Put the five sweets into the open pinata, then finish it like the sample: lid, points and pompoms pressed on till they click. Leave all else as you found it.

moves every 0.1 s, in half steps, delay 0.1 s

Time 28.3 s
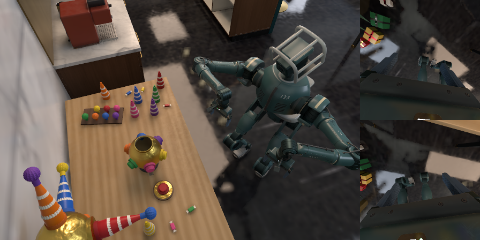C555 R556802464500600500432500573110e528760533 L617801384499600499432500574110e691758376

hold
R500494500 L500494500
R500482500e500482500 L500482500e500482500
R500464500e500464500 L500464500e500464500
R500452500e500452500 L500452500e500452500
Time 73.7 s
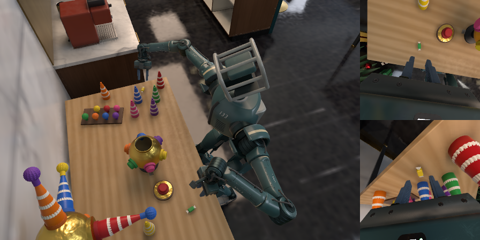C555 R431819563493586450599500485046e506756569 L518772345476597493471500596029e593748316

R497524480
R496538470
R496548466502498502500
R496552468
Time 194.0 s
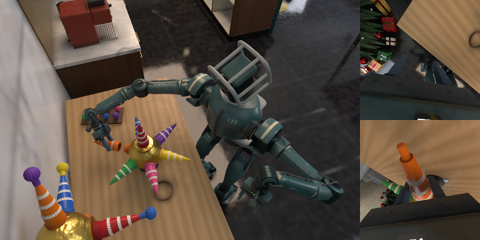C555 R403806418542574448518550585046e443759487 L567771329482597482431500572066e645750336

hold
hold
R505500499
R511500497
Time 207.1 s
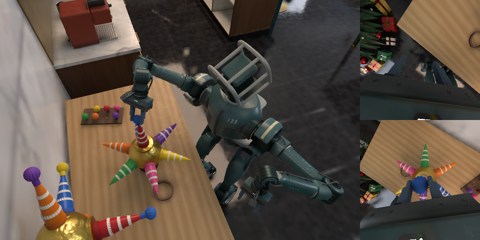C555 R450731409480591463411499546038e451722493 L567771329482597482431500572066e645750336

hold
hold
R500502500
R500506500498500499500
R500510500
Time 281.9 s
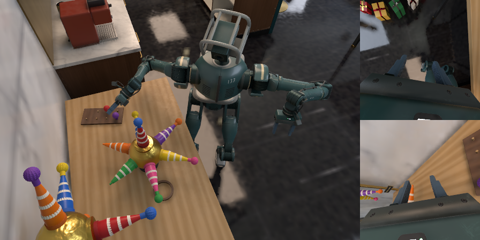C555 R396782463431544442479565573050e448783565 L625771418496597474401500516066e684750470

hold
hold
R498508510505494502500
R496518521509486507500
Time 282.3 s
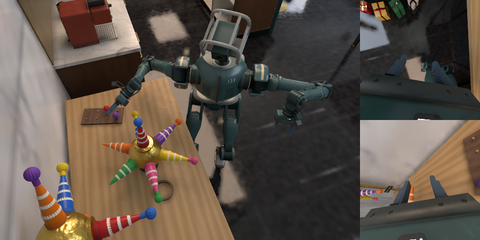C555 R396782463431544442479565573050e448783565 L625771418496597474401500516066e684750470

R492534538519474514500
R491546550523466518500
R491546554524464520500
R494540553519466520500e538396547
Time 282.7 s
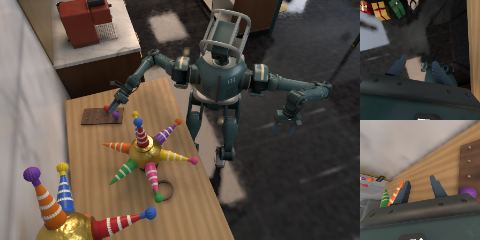C555 R395790471439545435459552575050e456777574 L625771418496597474401500516066e684750470

R495540550518464521500e518354531
R499544553517462523500e504340509
R500548556515458524500
R501550558514456527500
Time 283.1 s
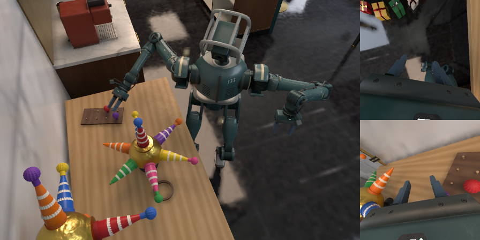C555 R394798480448545428437536568050e461751581 L625771418496597474401500516066e684750470

R504550559512454528500e465418459
R508552560507454527500e455448456
R509552557505456526500e451476458
R510548553500458526500e453504466
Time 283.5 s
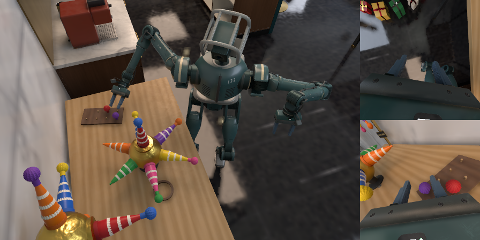C555 R395810494466542416411514543050e455732573 L625771418496597474401500516066e684750470

R509540542499464522500e465520480
R507528527498476516500e479524492
R506516513498488510500
R503506503
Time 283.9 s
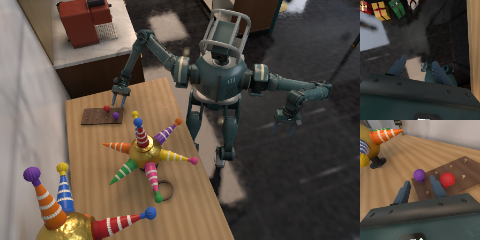C555 R396818502480538410402501522050e448734569 L625771418496597474401500516066e684750470

R500502500500498500500
hold
hold
R498504486500502500500
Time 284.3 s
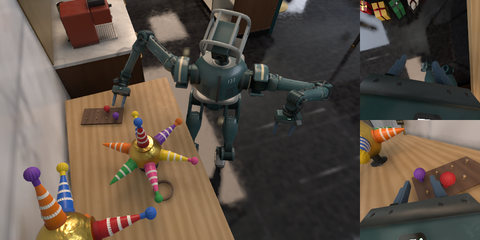C555 R396818502481537409402500521050e447736569 L625771418496597474401500516066e684750470

R495510469
R492516451
R489520444
R488522442
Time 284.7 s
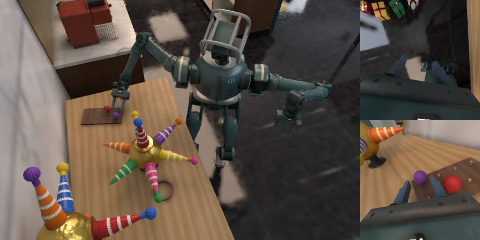C555 R395821495480537409402500521050e445738568 L625771418496597474401500516066e684750470

R489522448
R490518463
R494512476
hold
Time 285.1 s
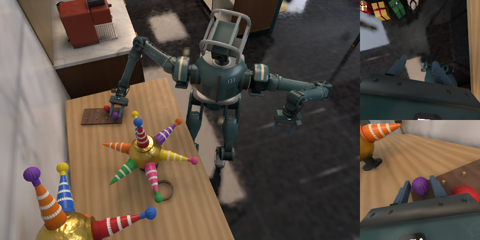C555 R393825485480537409402500521050e440743564 L625771418496597474401500516066e684750470

hold
R500500500
R500500500500500500480
hold
hold
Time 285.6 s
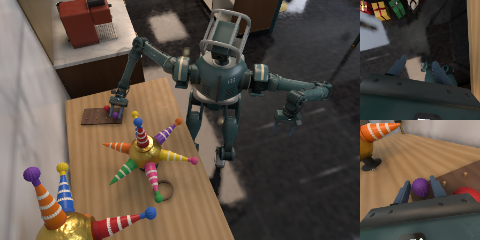C555 R393825485480537409402500522045e439744563 L625771418496597474401500516066e684750470

hold
hold
hold
hold
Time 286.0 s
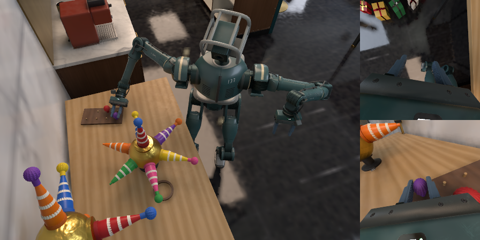C555 R393825485480537409402500521031e439744563 L625771418496597474401500516066e684750470

hold
R500500500500500500497
hold
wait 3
R500496500500500500497
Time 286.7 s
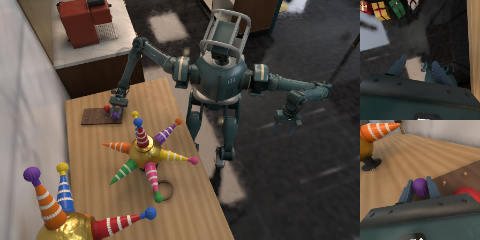C555 R393825485480537409402500522034e439744563 L625771418496597474401500516066e684750470

R500482500
R500462500
R499436498499500498507
R496418491498500494507
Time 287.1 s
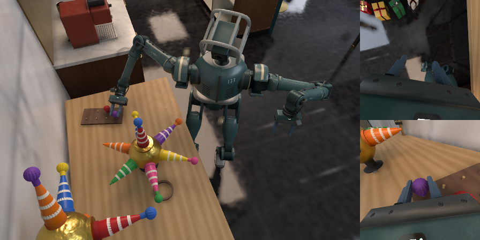C555 R393820485480538410402500522037e441741564 L625771418496597474401500516066e684750470

R488422472492502482507
R479440452486502467500
R472464436483504455507e464496457
R469478428481504451500
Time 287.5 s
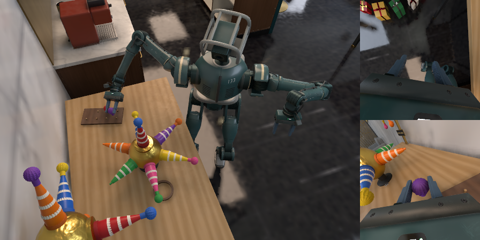C555 R391806480484536408403514522038e441731561 L626771418496597474401500516066e684750470

R470486426482502449500
R470492426482502449500
R469496424484502448500
R468496425483502446500
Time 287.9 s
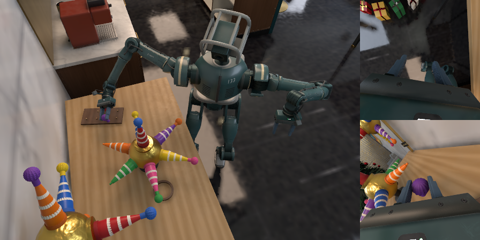C555 R384803463496527404418554519038e431734549 L625771418496597474401500516066e684750470

R468498427485500445500
R470500426486500447500
R472502425488498446500
R472502425488498446500
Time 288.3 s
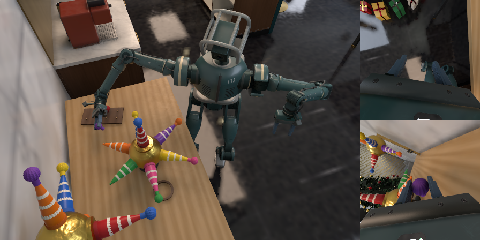C555 R378803447505517402444582512038e424743536 L625771418496597474401500516066e684750470

R474502424490496446500
R478502423490496447500
R488502427492496451500
R498500435492496456500
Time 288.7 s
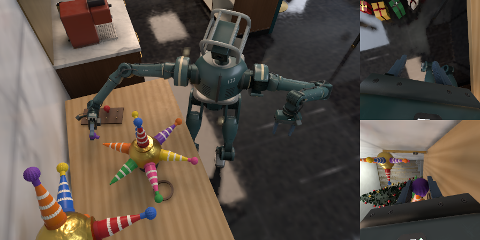C555 R373803431513507401479598504038e420757521 L625771418496597474401500516066e684750470

R508498457495496467500
R512498477498496479500
R510500493498498490500
hold
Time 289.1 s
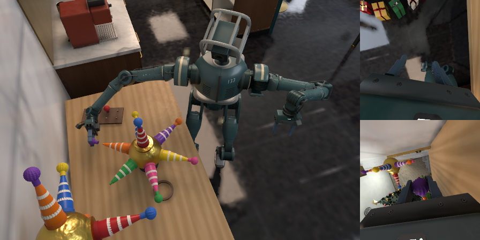C555 R375803423517501401499600500038e420764513 L625771418496597474401500516066e684750470

hold
R500500500
hold
R506500498
R511500495
R517498495
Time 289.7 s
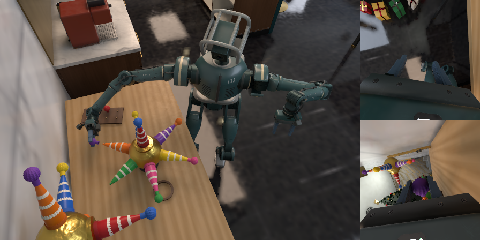C555 R375803423517500402500600500038e420764513 L625771418496597474401500516066e684750470

R523498492501498497500
R519498494
R513500494
hold
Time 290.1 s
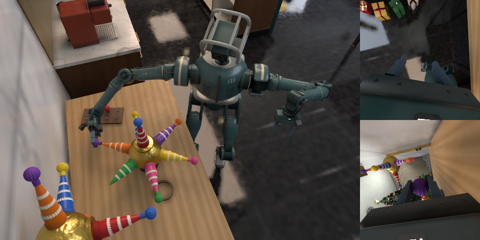C555 R379803422518500402501600500038e420762515 L625771418496597474401500516066e684750470

hold
hold
R502500499
R506500498500502500500
R508498499
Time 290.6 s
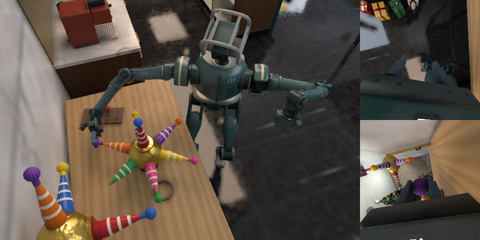C555 R380803421518500402501600500038e420762515 L625771418496597474401500516066e684750470

R510498498
R510500498
R508500499
hold
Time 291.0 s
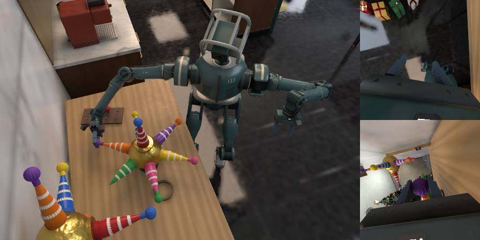C555 R382802421517500401501600500038e420760517 L625771418496597474401500516066e684750470

R502500499
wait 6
R502500499
hold
R500500500
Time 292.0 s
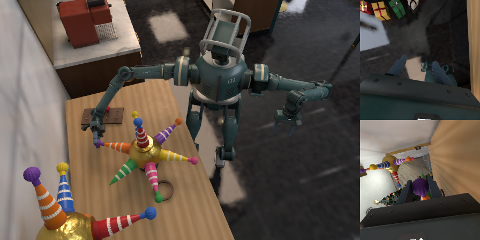C555 R383803421517500402501600500038e420760517 L625771418496597474401500516066e684750470

hold
R504500500500500500506
R512500497
R516500497
R518500497
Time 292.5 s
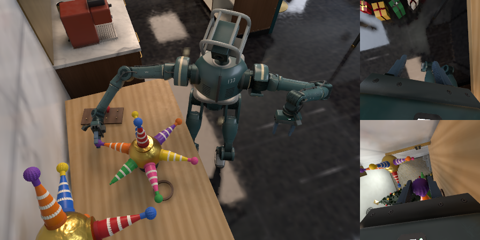C555 R384803420517500401501600500038e420760518 L625771418496597474401500516066e684750470

R518500497
R519500494
R522500495
hold
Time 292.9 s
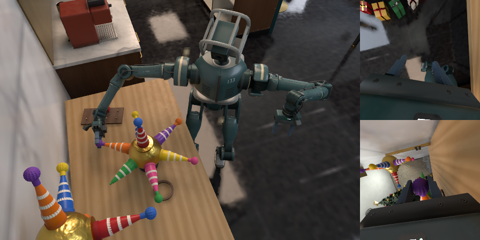C555 R385803420515500401501600500038e420758519 L625771418496597474401500516066e684750470

hold
hold
R514500496
R510500498500498500500
R506500499
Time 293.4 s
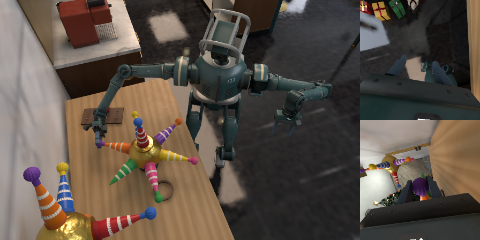C555 R385803420515500401501600500038e420758519 L625771418496597474401500516066e684750470

R502500499
R500500500
R500500500500500500500
hold
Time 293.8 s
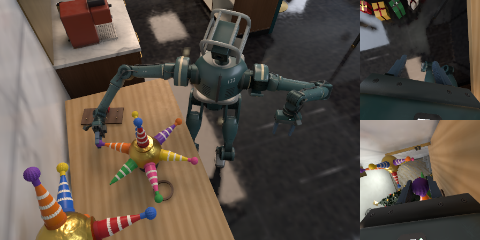C555 R385803420516500401501600501038e420759519 L626771418496597474401500516066e684750470

R498500501
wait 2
R498500501500500500512 L486494502500500500484
L467488503
L437482505
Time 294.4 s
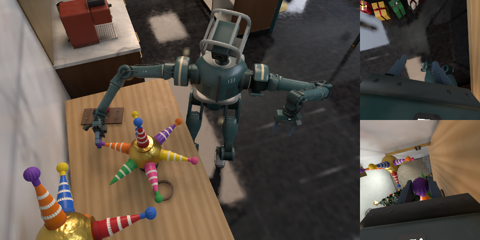C555 R385803420516500401501600501038e420759519 L625771418496597475401500516061e684749470

L415478504
L402478501497498497500
R499502503 L399482498494496496500
R497500519 L405488493486494493500e429456415
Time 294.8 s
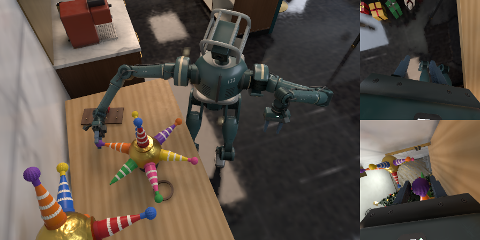C555 R385803420515500401501600501050e420759519 L609767418497596474401501515050e676745453

R495500539 L419492489481492491500e431444436
R491498571 L443494490479492492500e446450460
R487498595 L466498491485494496500e465466478
R485498602 L485500496492498497500
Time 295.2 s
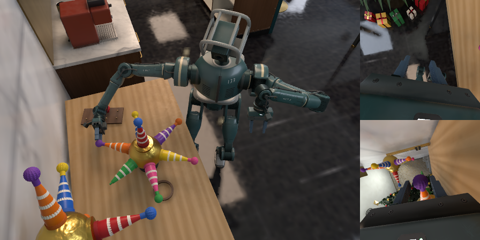C555 R384803428515500401501600501050e420756522 L592765417504593463401508510050e662735439

R491496591 L496500500497500499500
R502490565502502504500 L500500500
R516482537508506509500e513458545
R530476513518512521500
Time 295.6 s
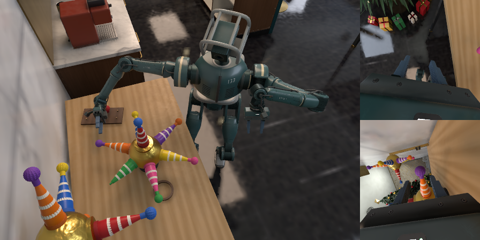C555 R382802447514501401500600501050e421749529 L590765416506591459401510508050e659733438

R539472499524516531500
R542472491532518539500
R539474490534518540500
R541476489534516540500
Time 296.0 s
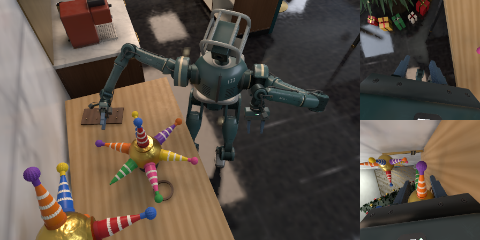C555 R389797447502519402481597518050e427735541 L590765416506591459401510508050e660733438

R543476488536514539500
R545474489538512538500
R549472492541510535500
R553470492543508534500
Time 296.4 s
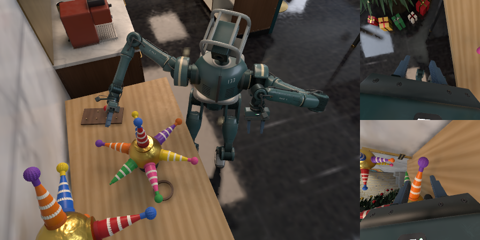C555 R397791445483541410459580544050e435726550 L590765416506591459401510508050e660733438

R557466491544506531500e520452491
R564464492547502528500e526414460
R571464493551498522500e537386434
R579464490551492513500e545392428
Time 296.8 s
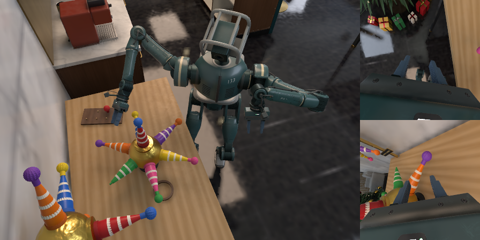C555 R409784444468561428446551567050e440716550 L590765416506591459401510508050e660733438

R585464490551488506500e527436447
R590466492548484495500e490494472
R594466496546480485500e465526480
R596470500543476473500e463526470
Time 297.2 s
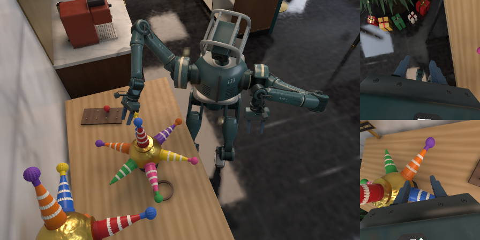C555 R424778443467579449439523576050e445702539 L590765416506591459401510508050e660733438

R598474501537476469500
R599476503525482472500
R594482505514488481500
R572494506506494489500
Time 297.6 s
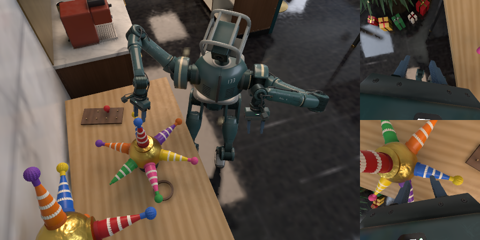C555 R447771444491596472429513569050e440705532 L590765416506591459401510508050e660733438

R546502506
R521504504
hold
hold
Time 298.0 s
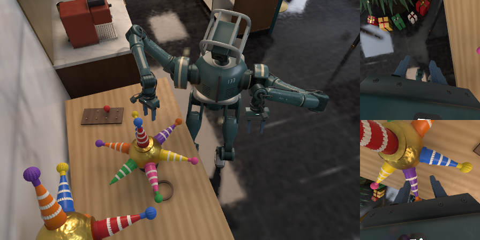C555 R458771446496597475428515568050e440704530 L590765416506591459401510508050e660733438

hold
B500500499
B500501494
B501501488
B502502480
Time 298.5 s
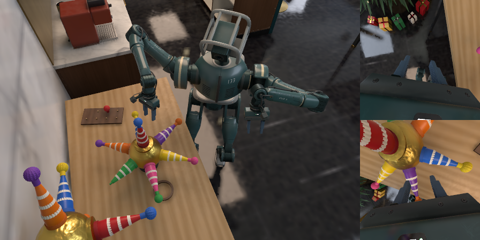C555 R457771446496597474429515568050e440704531 L589765416505591459401510509050e659733437

B502503473
B502504466
B503504459
B503504453
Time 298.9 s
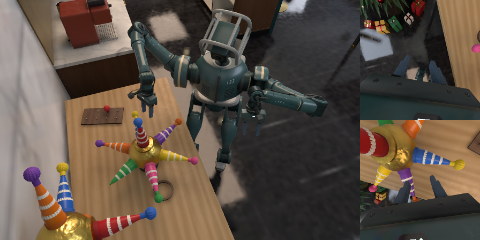C555 R454771452494597475434515573050e443704539 L583765413502591459402510516050e654733429

B504505447
B504505441
B505506436
B505506431
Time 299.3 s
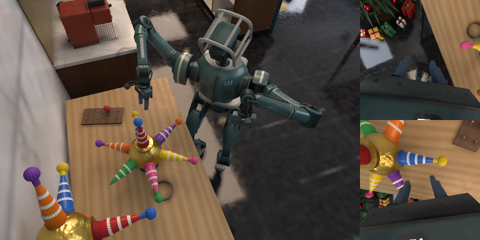C555 R447771466490597476445515582050e449704553 L569765408496591459405510531050e642733413

B505507426
B505507422
B506508420
B506508417
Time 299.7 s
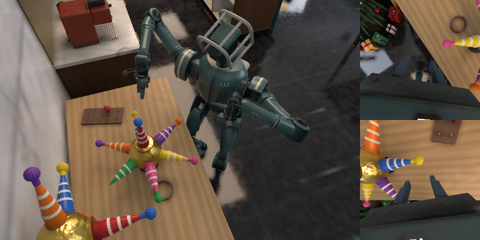C555 R442771488486597478464515592050e462704572 L549765405488591461414510550050e621733395

B506508414
B506508412
B507508412
B507508412
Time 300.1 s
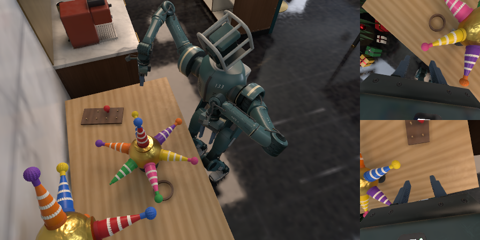C555 R441771513481597482487515598050e481704590 L525765407479591465429510569050e592733379

B507508412
B506508412
B506508413
B506508416
